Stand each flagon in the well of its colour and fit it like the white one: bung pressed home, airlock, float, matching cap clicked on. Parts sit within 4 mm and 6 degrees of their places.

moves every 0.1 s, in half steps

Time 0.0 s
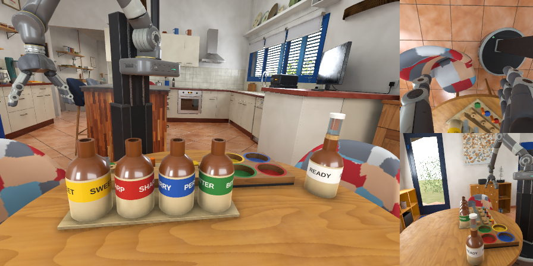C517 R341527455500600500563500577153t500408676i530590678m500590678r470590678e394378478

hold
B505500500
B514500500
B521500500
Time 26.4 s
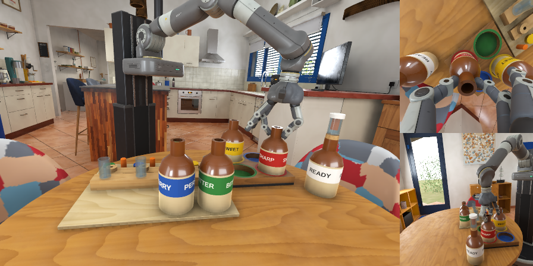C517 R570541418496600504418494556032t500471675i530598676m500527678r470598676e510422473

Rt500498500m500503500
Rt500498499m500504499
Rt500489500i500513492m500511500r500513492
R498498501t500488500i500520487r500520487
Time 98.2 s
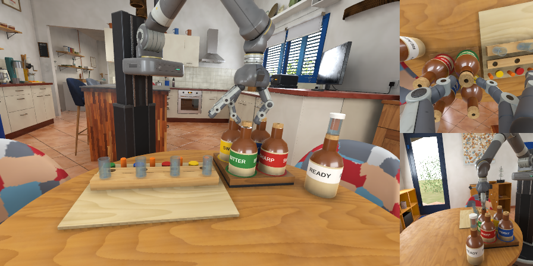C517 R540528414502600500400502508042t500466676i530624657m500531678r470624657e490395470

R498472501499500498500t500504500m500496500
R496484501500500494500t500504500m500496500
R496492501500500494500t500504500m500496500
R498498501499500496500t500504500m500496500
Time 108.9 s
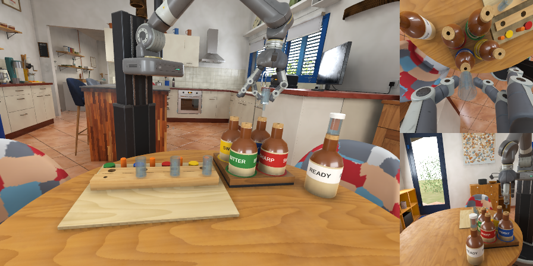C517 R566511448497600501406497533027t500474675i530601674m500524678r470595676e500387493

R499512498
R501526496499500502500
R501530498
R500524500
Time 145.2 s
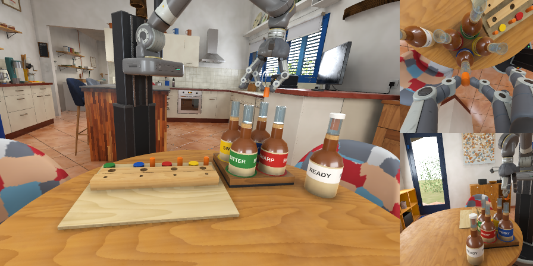C517 R566502448497600502413496549016t500477675i530595676m500516677r470595676e499384496

hold
hold
hold
R498512499
R496526501
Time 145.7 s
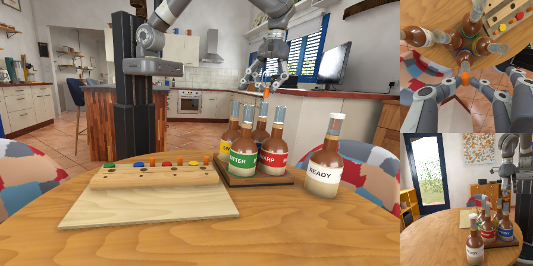C517 R566504448497600502413496549016t500477675i530595676m500516677r470595676e499384496

R496534499
R498534499
R500528500
R500518500
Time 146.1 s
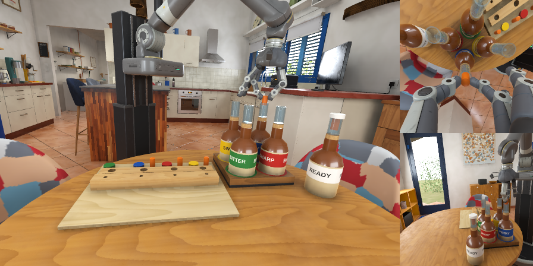C517 R566511448497600502413496549016t500477675i530595676m500516677r470595676e501387495

R499510502
R498506501
hold
hold
R499500502
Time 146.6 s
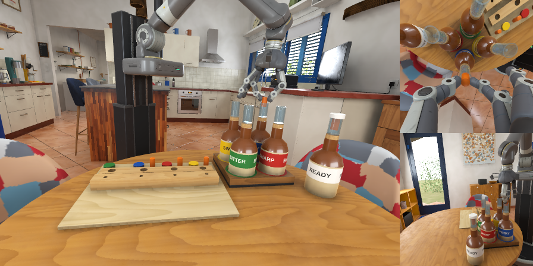C517 R565512448497600502413497549016t500477675i530595676m500516677r470595676e501388495

hold
hold
hold
Rt500504499m500495499
R500502500500498500500t500501500m500499500
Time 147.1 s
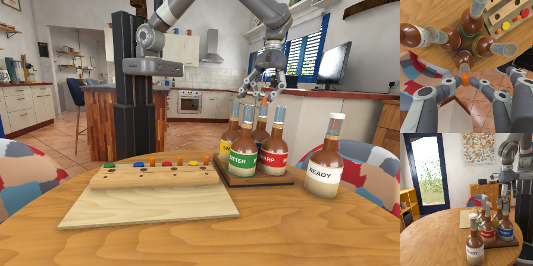C517 R565512448497600502413497549016t500477675i530595676m500516677r470595676e501387495

Rt500498500m500501500
R500500500500498500500t500497500m500502500
Rt500496500m500503500
R498494499t500492500i500508496m500510500r500508496
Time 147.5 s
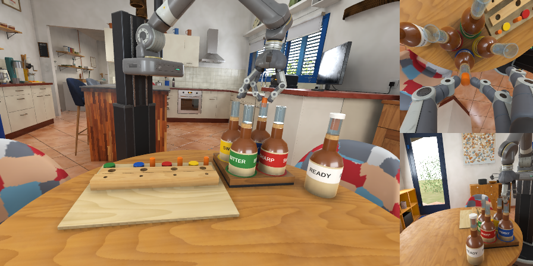C517 R566512448497600502412497548021t500474676i530595676m500519678r470595676e501388495

R497474497t500491500i500519490m500512500r500517491
R490452493t500494500i500520488m500510500r500519489
R463442478i500516489r500516489
R433448460500502500500i500510492r500512490
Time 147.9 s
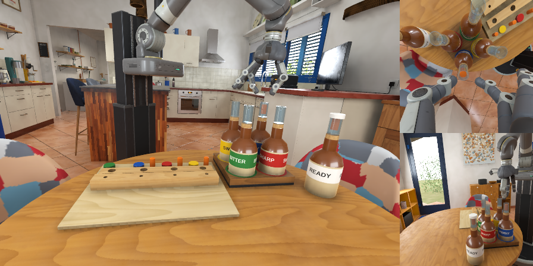C517 R564505447497600502412497547040t500467676i530613666m500530678r470612667e497382496

R410466445i500509493r500510492
R401488442502502501500i500506495r500507494e449472476
R395510447502504501500i500504497r500504497e454480473
R393526454e461484478
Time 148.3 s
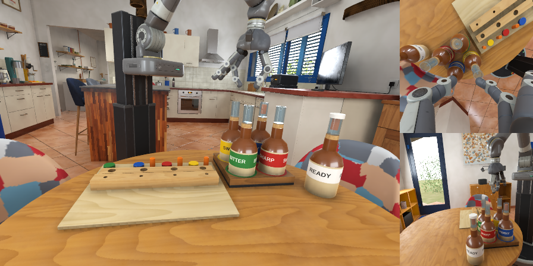C517 R540500434498600502413497550041t500467676i530623658m500531678r470624658e485376492

R395540466499502502500e467490477
R397552475499504502500
R400562484
R402566491500504500500
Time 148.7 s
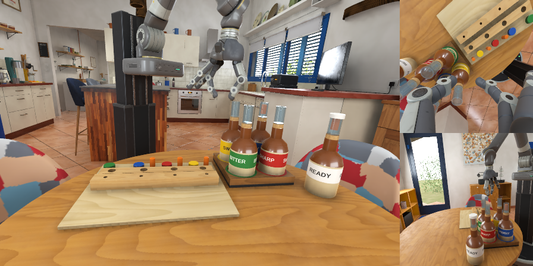C517 R517511428497600502414497551041t500467676i530624657m500531678r470625657e479374486

R405572496
R406576500499504502500
R410578501
R411578502500502500500
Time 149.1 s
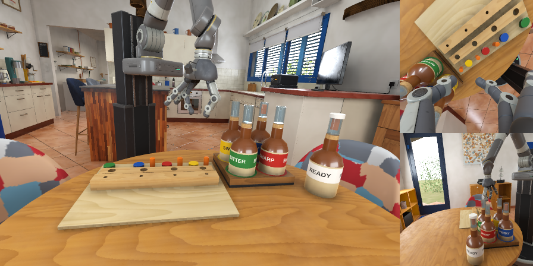C517 R496528427497600502416496553041t500467676i530624657m500531678r470625657e476378478

R409578503500504500500
R409578503
R410578501498502499500e459538435
R411578502498502499500e452544433
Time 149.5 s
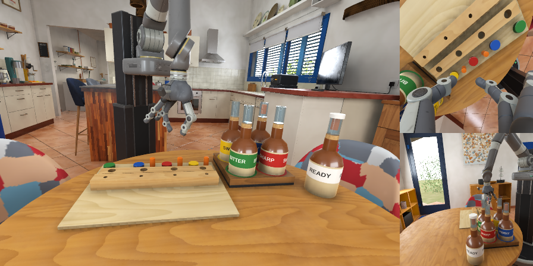C517 R476546428497600502417497555042t500467676i530624657m500531678r470625657e469386464

R413574503500502500500e453548435
R419568504500502500500e453548442
R438554504e459540456
R458536502e471528472
